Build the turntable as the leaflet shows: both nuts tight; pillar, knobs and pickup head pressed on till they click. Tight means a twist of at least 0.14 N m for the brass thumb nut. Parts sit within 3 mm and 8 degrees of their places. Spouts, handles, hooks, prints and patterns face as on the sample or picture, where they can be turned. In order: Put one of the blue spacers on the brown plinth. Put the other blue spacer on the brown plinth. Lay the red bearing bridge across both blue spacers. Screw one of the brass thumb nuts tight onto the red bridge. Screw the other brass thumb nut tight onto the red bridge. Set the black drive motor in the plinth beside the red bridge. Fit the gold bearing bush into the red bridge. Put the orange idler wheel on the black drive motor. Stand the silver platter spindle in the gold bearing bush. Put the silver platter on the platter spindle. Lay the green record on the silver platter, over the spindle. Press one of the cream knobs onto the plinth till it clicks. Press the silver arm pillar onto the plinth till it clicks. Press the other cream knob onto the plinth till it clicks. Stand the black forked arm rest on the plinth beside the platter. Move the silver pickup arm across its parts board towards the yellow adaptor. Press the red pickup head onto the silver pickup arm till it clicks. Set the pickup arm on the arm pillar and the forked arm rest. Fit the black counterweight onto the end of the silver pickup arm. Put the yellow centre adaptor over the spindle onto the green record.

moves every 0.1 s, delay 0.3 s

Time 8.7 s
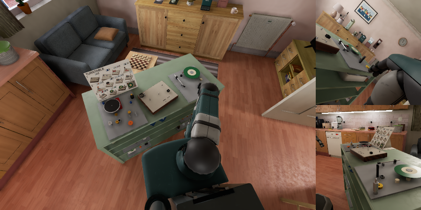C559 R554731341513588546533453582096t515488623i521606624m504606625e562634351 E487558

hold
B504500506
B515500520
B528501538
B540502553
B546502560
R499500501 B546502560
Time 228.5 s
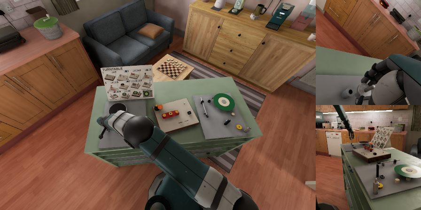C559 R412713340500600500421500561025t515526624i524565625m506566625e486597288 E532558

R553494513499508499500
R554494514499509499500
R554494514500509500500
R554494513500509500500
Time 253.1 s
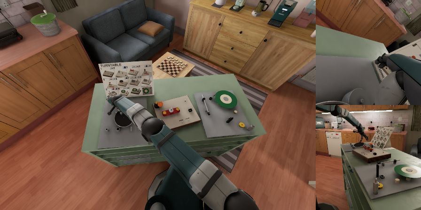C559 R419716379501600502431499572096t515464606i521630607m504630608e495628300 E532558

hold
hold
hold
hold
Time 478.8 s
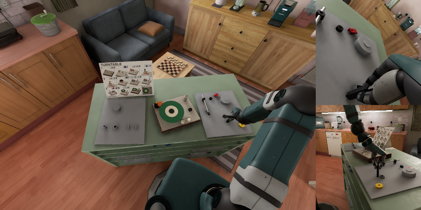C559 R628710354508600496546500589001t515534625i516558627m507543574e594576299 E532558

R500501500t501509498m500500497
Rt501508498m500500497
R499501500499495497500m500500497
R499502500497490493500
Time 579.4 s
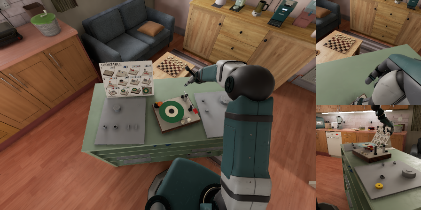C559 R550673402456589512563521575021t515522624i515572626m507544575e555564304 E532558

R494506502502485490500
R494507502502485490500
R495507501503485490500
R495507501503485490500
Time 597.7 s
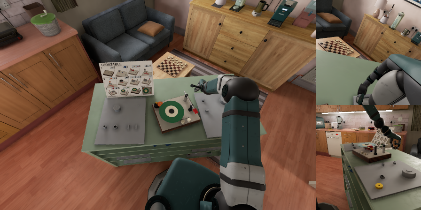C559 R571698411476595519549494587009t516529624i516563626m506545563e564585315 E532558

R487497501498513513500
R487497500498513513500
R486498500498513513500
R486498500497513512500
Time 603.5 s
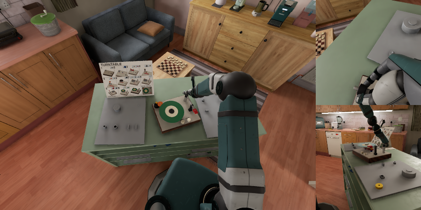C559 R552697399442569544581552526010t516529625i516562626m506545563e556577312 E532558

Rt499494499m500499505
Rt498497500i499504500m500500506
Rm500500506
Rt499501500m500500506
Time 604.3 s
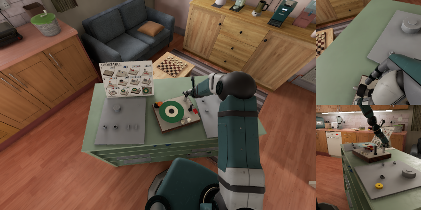C559 R552697399442569544581552526020t515522624i515571626m506544572e556577312 E532558

R509477502500502500500
R506483502
R503492501
hold
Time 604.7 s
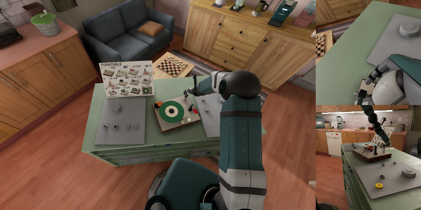C559 R555690400443569545582552524020t515523624i515571626m506543574e557572310 E532558

hold
R500495497500497498500
R500491493500493496500
R501492488500489493500
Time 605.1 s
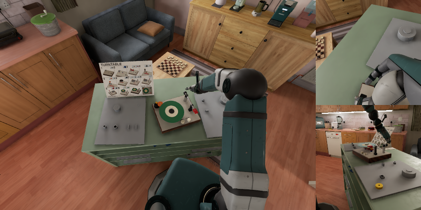C559 R556687400443569545582552523020t515523624i515571626m506543574e557571309 E532558

R501495485500486491500
R500497484500485490500
R500498483501484490500
R500498483501484490500
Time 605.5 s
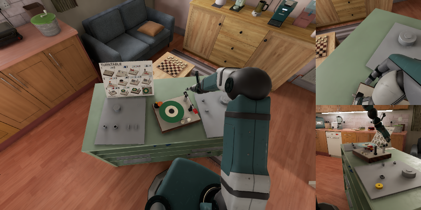C559 R556684396444573538582546534020t515523624i515571626m506543574e558567306 E532558

R500498484500484490500
R500499484500484490500
R499500484500485490500
R499500484500485490500
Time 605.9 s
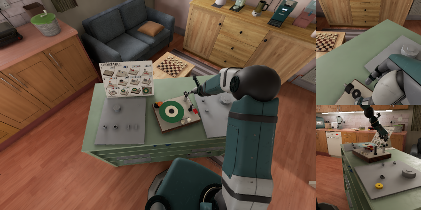C559 R557684388448581526578533553020t515523624i515571626m506543574e558563303 E532558

R499500483500484490500
R500500484500485490500
R500500484500485490500
R499501483500484490500
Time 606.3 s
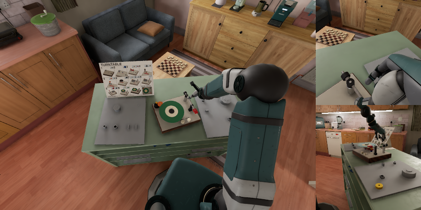C559 R557684381456589515567522571020t515523624i515571626m506543574e558560300 E532558

R499501484500484490500
R499501484500485490500
R499501484500485490500
R498502483500485490500
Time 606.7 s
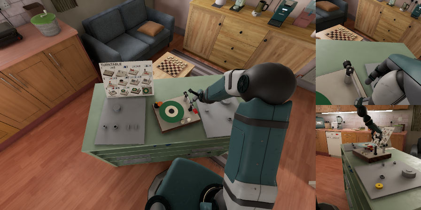C559 R557684373468595506552512585020t515523624i515571626m506543574e558557298 E532558

R498503483500484490500
R499503484500484489500
R499503484500485490500
R499503483500485490500
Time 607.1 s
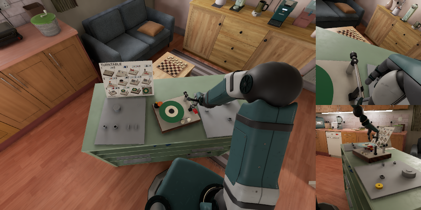C559 R558685366482598500532505594020t515523624i515571626m506543574e557555296 E532558

R499504483500485490500
R499506483500485490500
R499508484500486490500
R499511487500488492500
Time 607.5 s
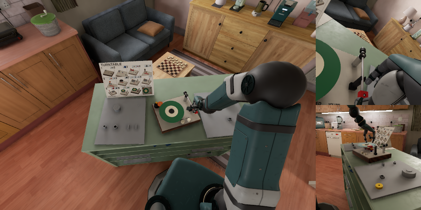C559 R558687359499600499510502599020t515523624i515571626m506543574e556553294 E532558

R499514490500491493500
R500516494500495496500
R500515498500498499500
R500509500
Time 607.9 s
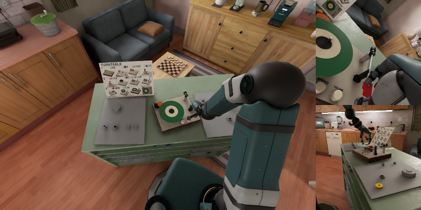C558 R558691353512599500491501600020t515523624i515571626m506543574e556555296 E532558

hold
hold
R502499501
R503499502500501500500
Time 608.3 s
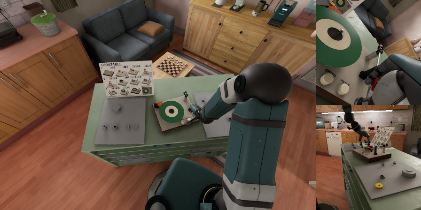C559 R558696352515599500488502599020t515523624i515571626m506543574e556558299 E532558

R503500502
R503500501
hold
R502499501
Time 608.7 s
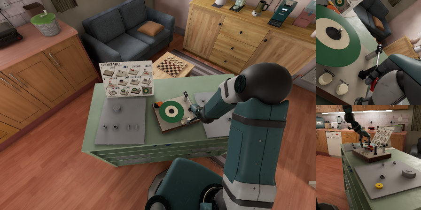C559 R559696352515599500488502599020t515523624i515571626m506543574e556558299 E532558

hold
R500500500
R499499499
R498497499
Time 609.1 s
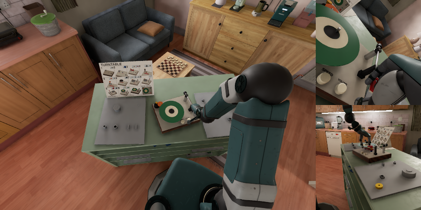C559 R560695353515599500489502599020t515523624i515571626m506543574e557558299 E532558

R497493499
R497488499
R499484499
R500482499
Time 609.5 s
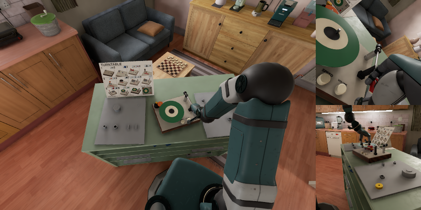C559 R559694352515599500488501599020t515523624i515571626m506543574e556557298 E532558

R500488500
R500496500
hold
hold
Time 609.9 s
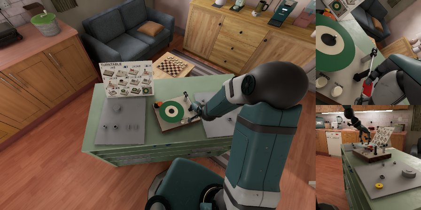C558 R558688352514599500488501599020t515523624i515571626m506543574e556552293 E532558

R510499499501500498500t500494500i500505499
R521498498502500496500t500492500i500508499
R534504497503500494500i500507500
R544511496504501492500
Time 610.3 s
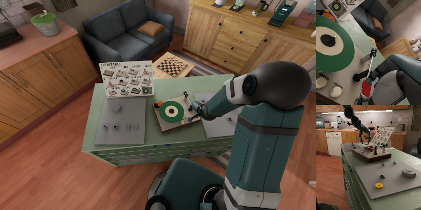C559 R560687352516599501488501599021t515522624i515572626m506544574e557552293 E532558

R548515496504501491500
R549516496503501490500
R550517496503501489500
R550518495503501489500
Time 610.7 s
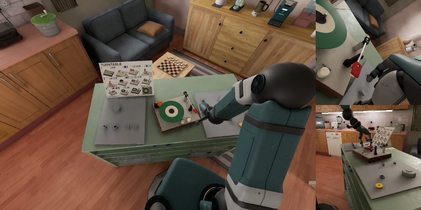C559 R577691351526596505489497599031t515515624i515579625m506544574e565556295 E532558

R550518495502501489500
R550518496501501489500
R550518495501501489500
R550519495501501489500
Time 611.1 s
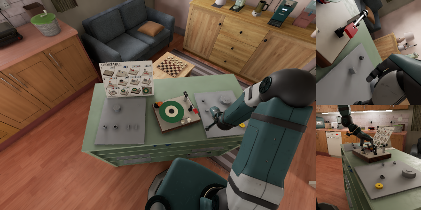C559 R598699349541591509490495599031t515515624i515579626m506544574e577564300 E532558

R549519496500501489500
R549519496500501489500
R547519496499501489500
R544518496499500489500
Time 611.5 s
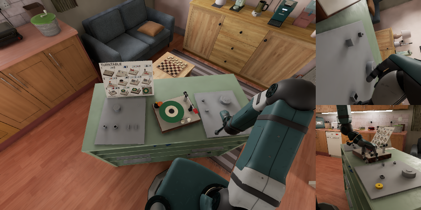C559 R620706348555583508491496599031t515515624i515579626m506544574e589575301 E532558

R538516497499500491500
R531514498499501493500
R522511498500501496500
R514508499500501497500
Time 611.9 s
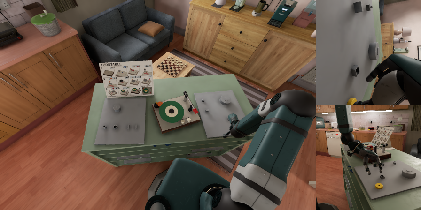C559 R639714347567574507491499600031t515515624i515579626m506544574e599586301 E532558

R507505499
hold
hold
hold
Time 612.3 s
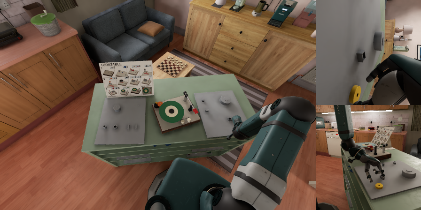C559 R646718346571571506492500600031t515515624i515579626m506544574e603592300 E532558

R505505501
R510510502500501500500
R511510501500502500500
R508508500
R504504500
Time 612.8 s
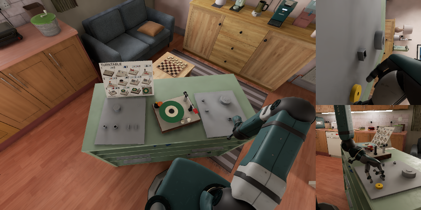C559 R648719346571570505493500600031t515515624i515579626m506544574e604594300 E532558

hold
hold
R500500500
Rt500506500i500495500
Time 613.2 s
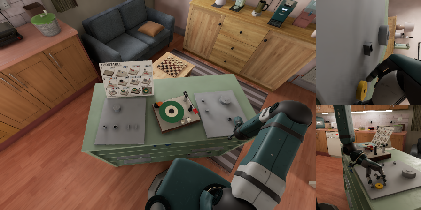C559 R651722346571570504494500600031t515515624i515579626m506544574e605596300 E532558

hold
Ri500494500
Rt500504500i500494500
Rt500503500i500494500
Rt500503500i500494500
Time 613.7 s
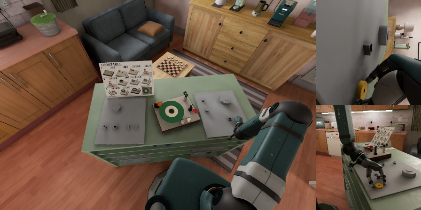C559 R651722346571570504494500600024t515520624i515574626m506544574e605596300 E532558

Rt500501500i501497499
Rt500506499i501493498m500500498
Rt501512498i502489497m500500497
Rt501513497i501488497m500500497
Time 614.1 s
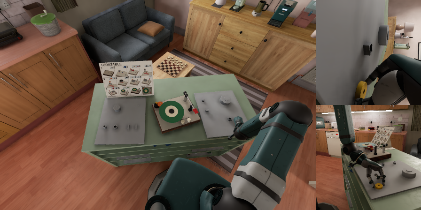C559 R651722346571570504494500600021t515521624i515570626m506544574e605596300 E532558

R500498500t501514497i501488497m500500497
R499487500i501487497m500500497
R497475501m500500497
R485466502500498500500m500500497
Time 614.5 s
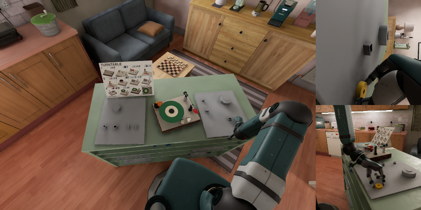C559 R651722346571570504494500600019t515523624i515569625m507544571e605596300 E532558

R472463503499495500500
R461467505499493500500m500500497
R454474506500492500500
R451479507500491500500m500500497
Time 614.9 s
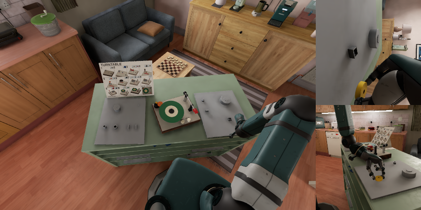C559 R644708348571570507490500600019t515523624i515569625m507544567e600583299 E532558

R449482507500490500500
R448484507500490500500
R447485508500489500500m500501498
R447487508500489500500
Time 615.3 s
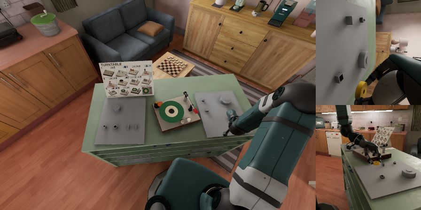C559 R624698351569570516477500597019t515523624i515569625m507544564e588572300 E532558

R447488508500488501500
R446489508500488501500
R446489508500488500500
R446490508500487500500
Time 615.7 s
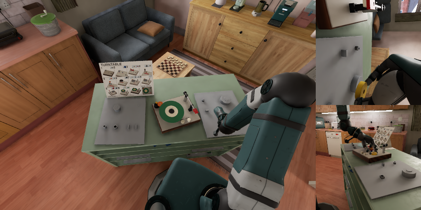C559 R601692354565570528461500592019t515523624i515569625m507545562e575565301 E532558

R445491507500487500500
R445491507500487501500
R445492508500487501500
R445493508500487501500
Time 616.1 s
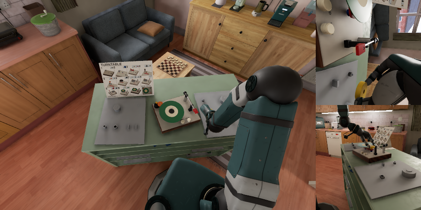C559 R581688357560570538447500585019t515523624i515569625m507545562e566562301 E532558

R445495508500487500500
R445496507500487500500
R445496507500488501500
R445499508500489501500
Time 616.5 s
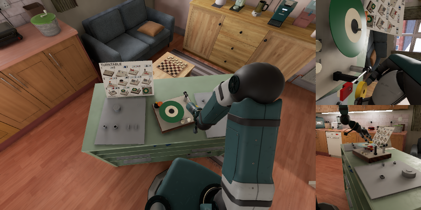C559 R554685361551570550430501571019t515523624i515569625m507545562e550558300 E532558

R448503507500489501500
R456508505500491500500
R466513503500493500500
R480516502
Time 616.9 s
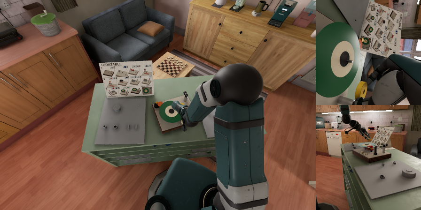C559 R532685365541571557419500558019t515523624i515569625m507545562e539559299 E532558

R491515501500498500500
R497509500
hold
hold
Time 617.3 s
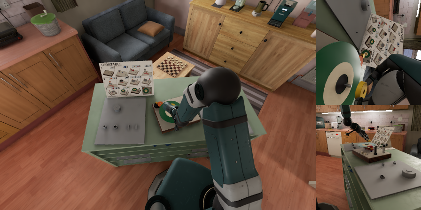C559 R522691366538571560415501553019t515523624i515569625m507545562e534565302 E532558

R500500499500500501500
hold
hold
hold
R500501500
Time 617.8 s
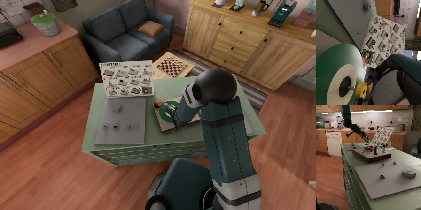C559 R522692366537571560415500553019t515523624i515569625m507545562e534565303 E532558

R500504500
R500505500
R501505500
R501504500
R500505500
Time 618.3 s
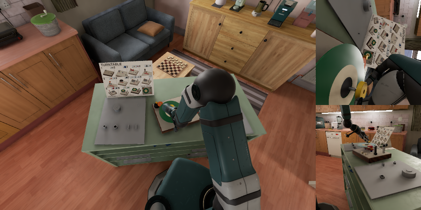C559 R522693366537571560415500553019t515523624i515569625m507545562e533567304 E532558

R500505500
R500505500
R500505500
R500504500
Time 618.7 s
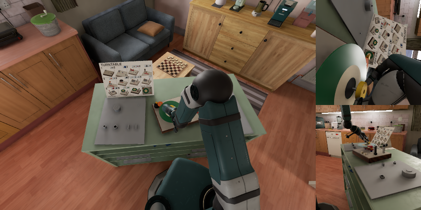C559 R522695366537571560415500553019t515523624i515569625m507545562e533569305 E532558

R500504500
R500505500500500500500
hold
hold
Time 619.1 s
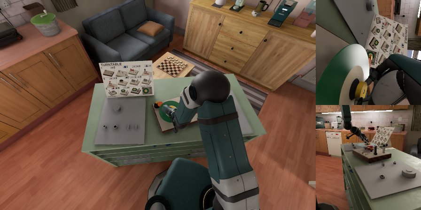C559 R522697366537571560415500553019t515523624i515569625m507545562e533570306 E532558

hold
Rt501507499i501494499
Rt499500500i500499500
Rt500498500i500502500
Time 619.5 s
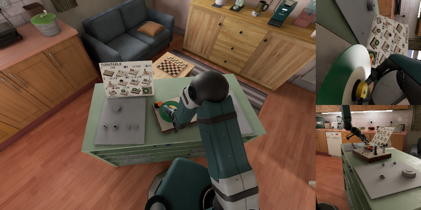C559 R522698366537571560415500553019t515523624i515569625m507545562e533571307 E532558

Rt500496500i500504500
Rt501495500i500506500m500499503
Rm500499507
Rm500498507
Rm500499507
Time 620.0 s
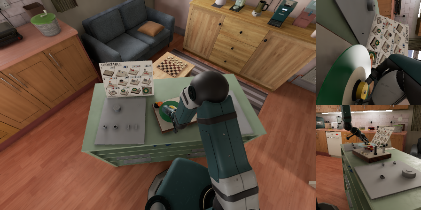C559 R522698366537571560415500553025t514519624i515573625m507545563e533571307 E532558

R501496500m500500505
R501489500m500501504
R500484500
R500483499t500501500i501500500
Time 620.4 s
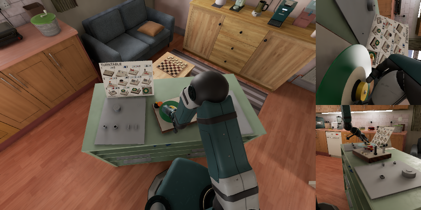C559 R522697366537571560415500553028t515516624i514576625m507543572e533571306 E532558

R500487499
R500493500
hold
hold
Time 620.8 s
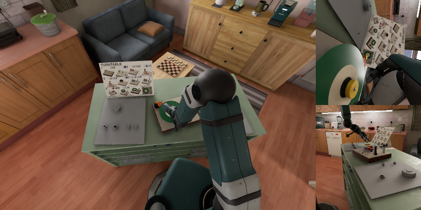C558 R522691366537571560415500553028t515517624i515576625m507544574e534565303 E532558

hold
Rt500499500i500502500m500500501
Rt500493501i501509501m499501512
Rt500483501i504516501m498514535
Rt500475500i505524500m499537547
Rt500478498i506521498m501557538
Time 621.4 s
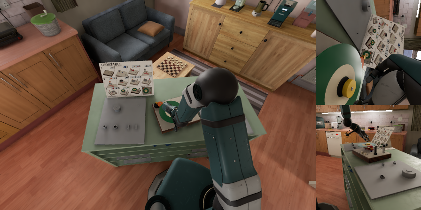C559 R522690366537571560415500553029t515517624i515577625m507544575e534565302 E532558

Ri505513497m502545517
Rm501528502
Rt500498499m500513499
Ri501503499
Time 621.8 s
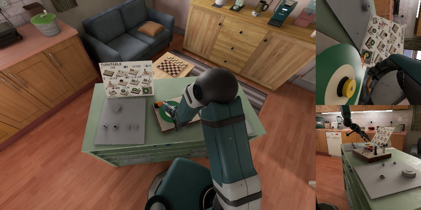C559 R522690366537571560415500553089t515491624i521603625m506587626e534565302 E532558

R501495499500501501500t500511501i501490500m500488500
R501486497498502503500t500517501m500488500
R501482493496505506500t500516501i500490500m500489500
R501484489494508509500t500513500i500491499m500488500
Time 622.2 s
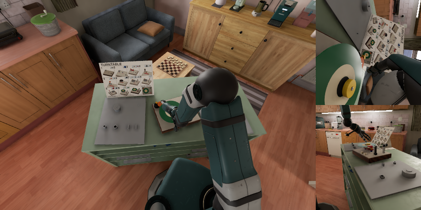C559 R522690366537571560415500553096t515489623i523603625m506606625e534564302 E532558

R502489487493510511500t500514500i500489500m500488500
R502492486492511512500t500514500i500489500m500488500
R502493486492511512500t500512500i500488500m500488500
R502495486493511512500t500509500i500488500m500488500
